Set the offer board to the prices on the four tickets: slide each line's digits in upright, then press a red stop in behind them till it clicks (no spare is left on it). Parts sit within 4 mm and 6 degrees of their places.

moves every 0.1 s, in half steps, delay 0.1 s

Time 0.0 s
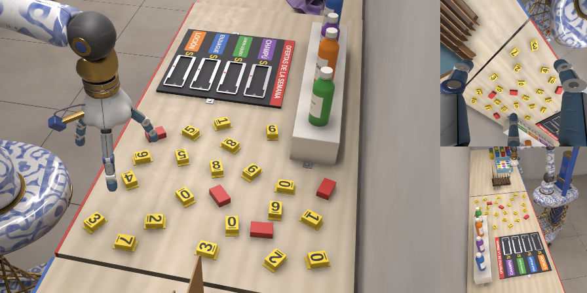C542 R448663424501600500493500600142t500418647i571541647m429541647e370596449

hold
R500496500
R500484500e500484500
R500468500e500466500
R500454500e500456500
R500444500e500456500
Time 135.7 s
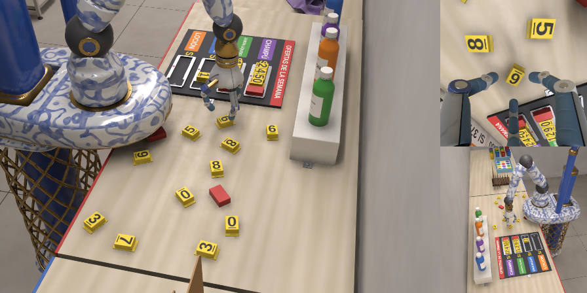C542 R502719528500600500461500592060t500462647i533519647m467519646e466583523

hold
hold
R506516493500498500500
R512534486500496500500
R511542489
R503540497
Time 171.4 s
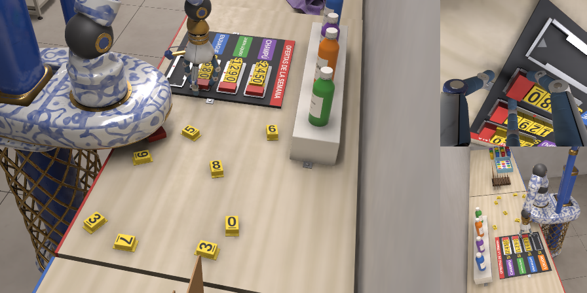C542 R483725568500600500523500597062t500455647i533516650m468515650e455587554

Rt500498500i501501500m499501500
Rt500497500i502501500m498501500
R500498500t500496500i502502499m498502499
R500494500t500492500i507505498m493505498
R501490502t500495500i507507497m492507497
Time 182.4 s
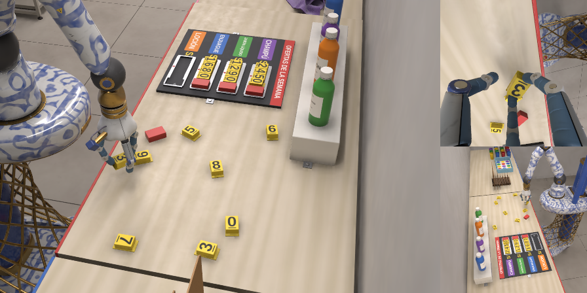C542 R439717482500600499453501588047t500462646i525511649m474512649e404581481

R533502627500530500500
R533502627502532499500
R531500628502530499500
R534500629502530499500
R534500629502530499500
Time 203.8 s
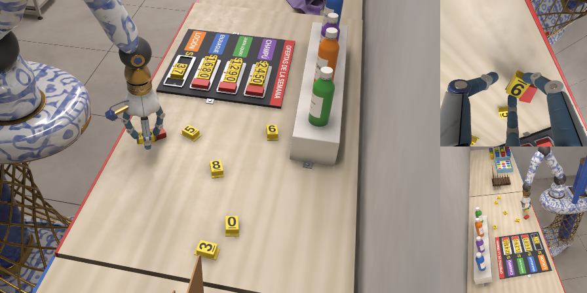C542 R450718505500600500483500598047t500461647i526511649m474512650e413583497

R524498631500524500500
R523500629500524500500e518516579
R523500629502524499500e513518579
R521500630502522499500
R523500629502522499500
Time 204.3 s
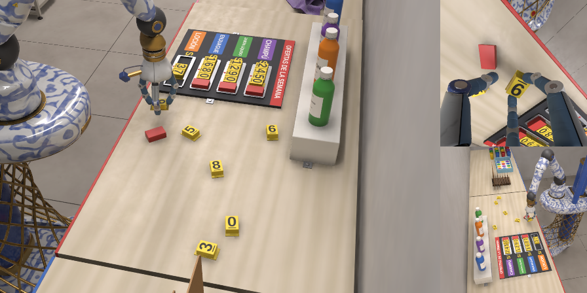C542 R456717540500600500504500600047t500461647i526512649m474512650e417588518

R523500623500522500500
R520500615502520499500
R516500595502516499500
R513502573502512499500
R509506544501508497500
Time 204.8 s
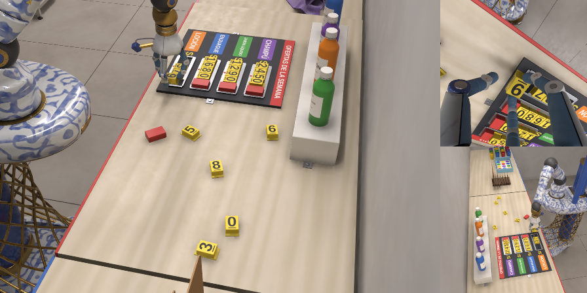C542 R461717569499600500521501598047t500462647i526512649m474512650e420595534

R505510524501506497500
R502508510
R502506504
hold
hold
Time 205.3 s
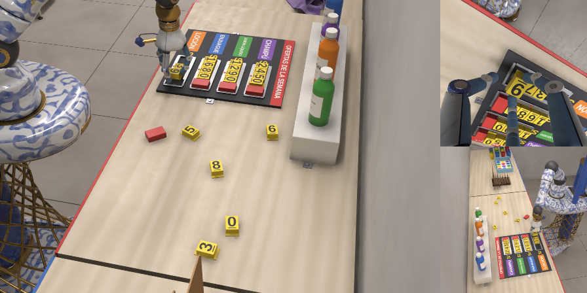C542 R462719574500600500525500597047t500462647i526512649m474512650e420598536

hold
R499508498500498500500
R499516498500496500500
R499520498
R500520500500498500500
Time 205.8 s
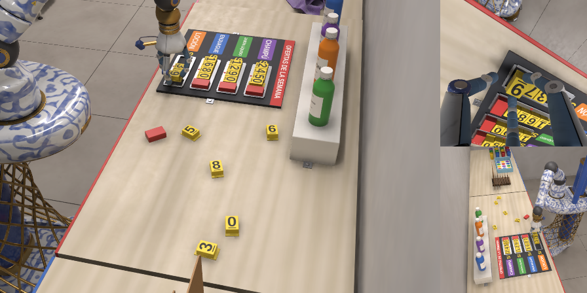C542 R462722574500600500523500597047t500462647i526512649m474512650e421599537

R500518500
R500516500
R500512500
R500506500
hold
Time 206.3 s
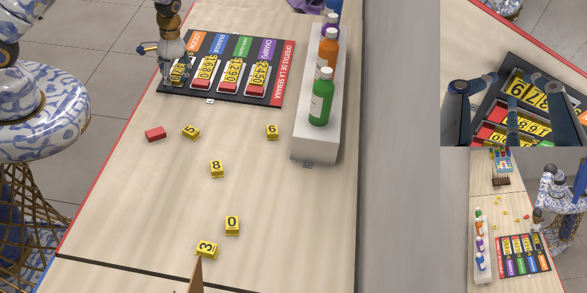C542 R462726574500600500523500597047t500462647i525512649m474511650e423601538

hold
R502502506
R504500514
R508500529
R510500539
R508502536
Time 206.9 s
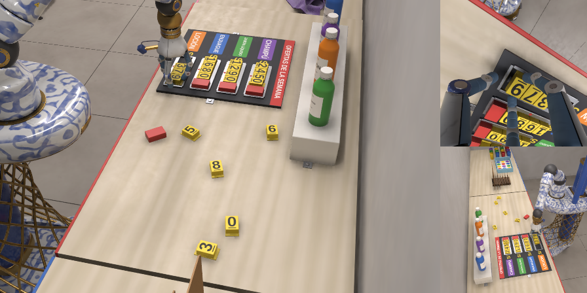C542 R463726578500600500523500597047t500462647i525512649m474511650e423603540

R506502526
R504500514
R500500506
hold
hold
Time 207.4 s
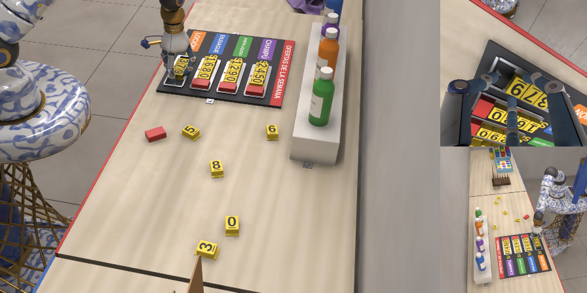C542 R464726583500600500523500597047t500462647i526511649m474511650e423605542

Ri492499498m508499498
R500498500i497500499m503500499
Rt500499500i501500500m499500500
R500494500t500498500i501501500m499501500
R501480497t500497500i501501500m499501500
R502466490500506500500t500497500i502502500m498502500
R508462466500524500500t500494500i505504499m495504499
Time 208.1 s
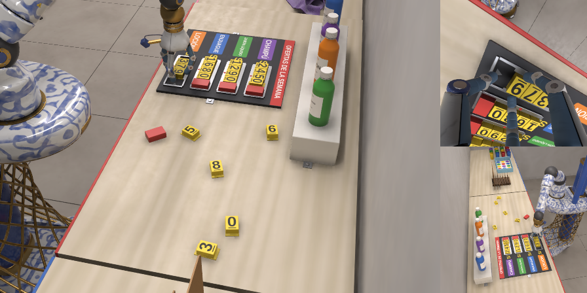C542 R464723583500600500523500597051t500459647i527512649m472512650e422603541

R519466440500546500500t500494500i508506498m493506498
R526480411500572500500t500497500i506506498m494506498
R531492392501592502500t500501500i503504498
R533498382499602503500t500503500m499502499
R535500381498604501500t500504500
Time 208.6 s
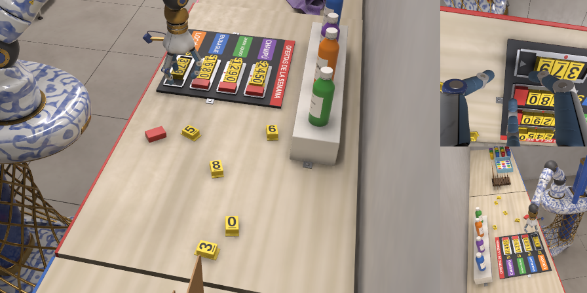C542 R470717562500600501573500568066t500455647i534519647m466519648e421596532

R534500384497602499500t500505500
R534500384497602499500t500505500i499500500m501500499
R534500384500602500500e511502480
R533500382500602500500e515506479
R534500384498602501500
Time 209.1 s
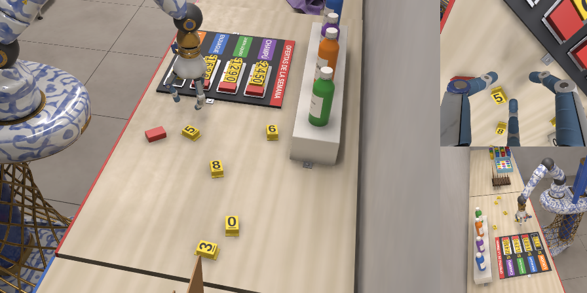C542 R479717532500600501598500481061t500461647i533519647m467519646e424596525

R533500382498602501500
R534500384497602499500
R534500384497602499500
R534500384498602501500
R533500382500604500500
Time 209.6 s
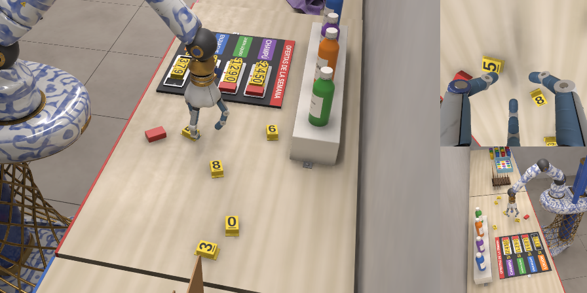C542 R489717501500600500543500410061t500461647i533519647m467519646e432602518

R533500382497604499500
R534500384497602499500
R534500384497602499500
R533500382499602498500
R534500384499602498500
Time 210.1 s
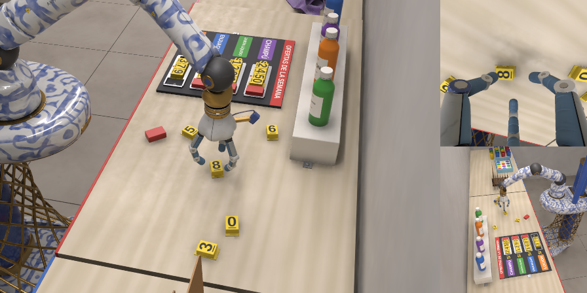C542 R498717470500600500452500412061t500461647i533519647m467519646e441614507

R534500384498602501500
R532500389498600501500
R530502399497592499500
R522508424499572498500
R514516451499548498500
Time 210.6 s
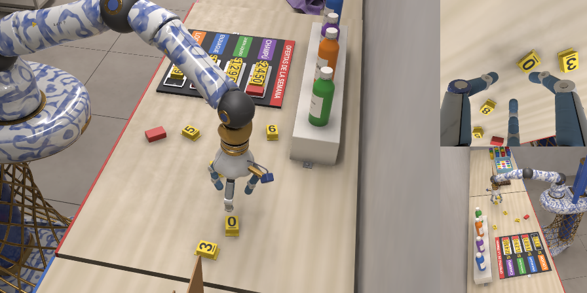C542 R506718442499600500402499481061t500461647i533519647m467519646e447631489

R506514474499526498500
R504506490499510498500
hold
R500500500
hold
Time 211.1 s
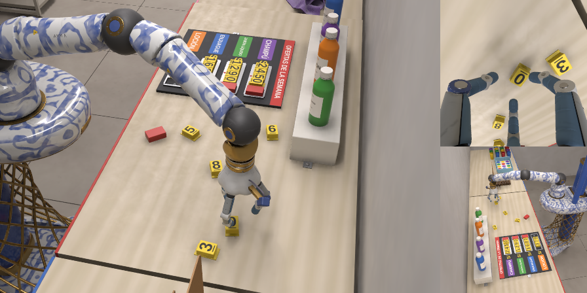C542 R508720437500600500400500497061t500461647i533519647m467519646e448635486

hold
R501514497500502500500
R501530493500504500500
R501540493
R501536497
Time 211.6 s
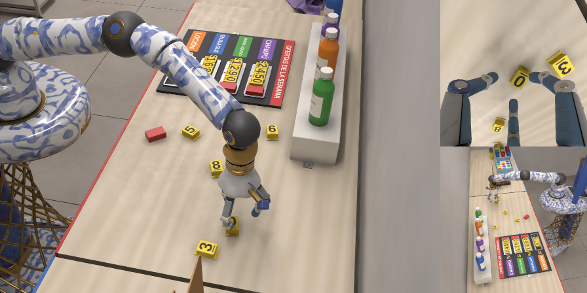C542 R508724436500600500400500499061t500461647i533519647m467519646e448638485

R500526500
R500512500
R500504500
hold
hold
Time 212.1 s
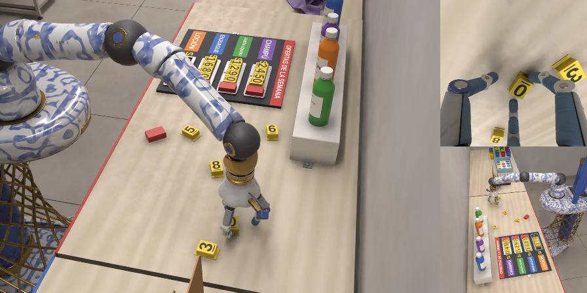C542 R508729436500600500400500499061t500461647i533519647m467519646e448640484

hold
Ri492495502m507496502
hold
Ri491495501m508496501
Ri489494498m510495499
Ri488493497m511494498
Ri488494497m512495498
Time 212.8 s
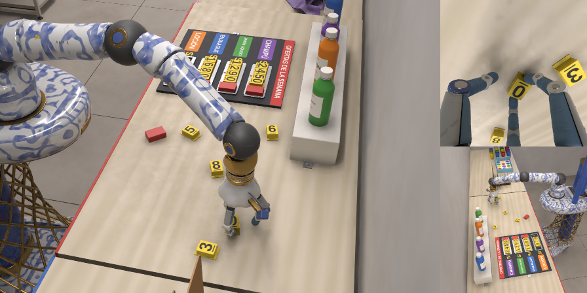C542 R508729436500600500400500499049t500461647i525513648m473514648e448640484

Rm512497498
Ri489499498
hold
hold
R499484503498498501500
R496464512498492501500
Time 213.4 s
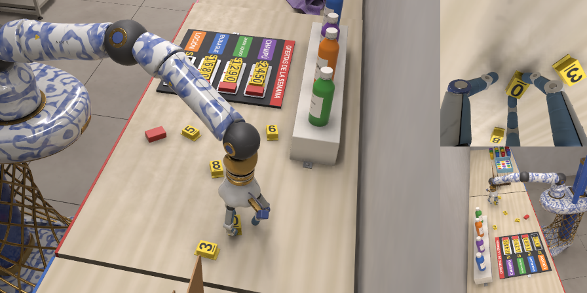C542 R508728436500600500400500499047t500461647i525510649m474512649e448639485

R489450535500476500500e497450545
R481448558502454499500
R474460582500430500500
R468478600500410500500
R463492609501400502500
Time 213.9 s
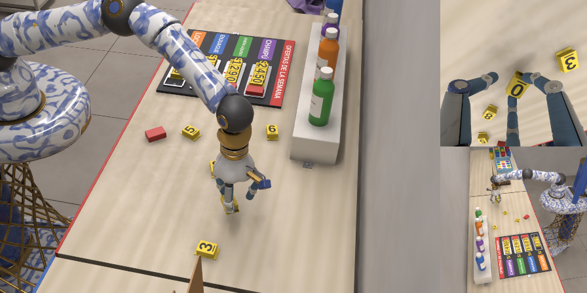C542 R504718450501600500408501460047t500461647i525511649m474512649e445622500

R463498610501398502500
R463500610501398502500
R463500609501400502500
R465498608501400502500
R465498608501398502500
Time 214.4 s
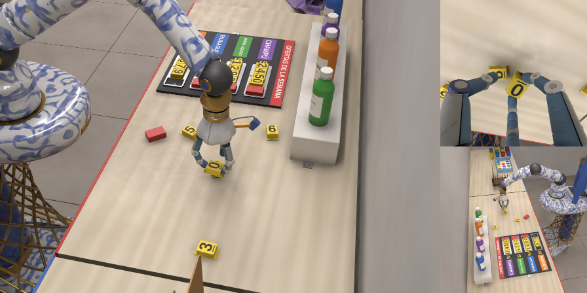C542 R494717478501600500476500403047t500461647i525511649m474512649e436606513

R465500608501398502500
R465500608503400501500e467466531
R465498608503400501500
R465498608501400502500
R464500606501400502500
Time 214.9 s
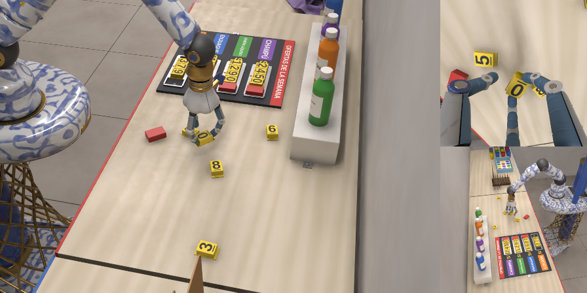C542 R484717507500600500563500422047t500461647i525511649m474512649e427597521

R465500608503400501500
R466498607503400501500
R464498606500400500500
R464500606500400500500
R465500608503402501500
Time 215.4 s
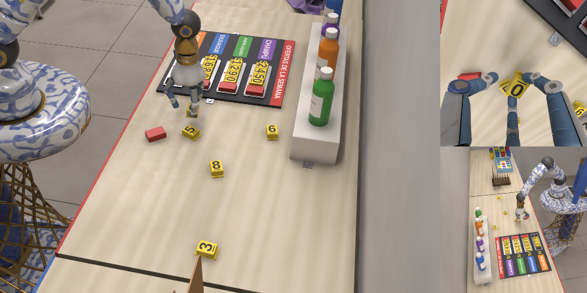C542 R475717535500600499600500503047t500461647i525511649m474512649e421593527

R466500607503402501500
R466500605501402502500
R467500603501406502500
R468500595503412501500
R475500580503428501500
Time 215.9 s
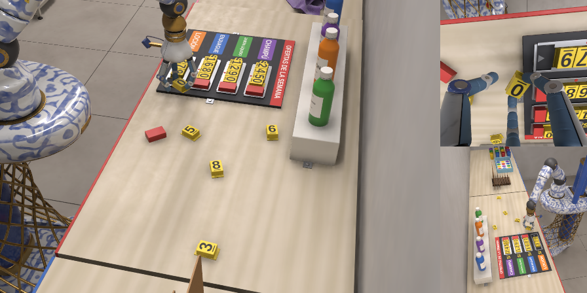C542 R465717563500600500561501579047t500461647i525511649m474512649e419595533

R480500560502446499500
R487506538500464500500
R492512518500480500500
R499512507502492499500
R499508503
